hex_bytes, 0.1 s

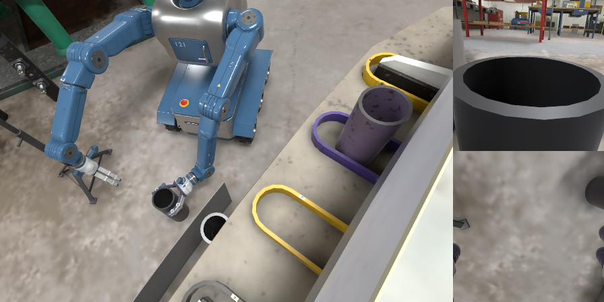R -634 912 385, 0 100 0, 94 0 -33, 126, tips 0 -75 146, 12 74 147, -12 74 147. L -417 1053 306, -76 2 -64, -64 0 76, 106, tips 0 63 146, 12 -61 147, -12 -61 147. Camera 1259, -12 88 45, 99 13 0

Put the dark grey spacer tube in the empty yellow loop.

80080080080080080000080080080080080080080080080080080080080080080035880080080080080E80080080E800
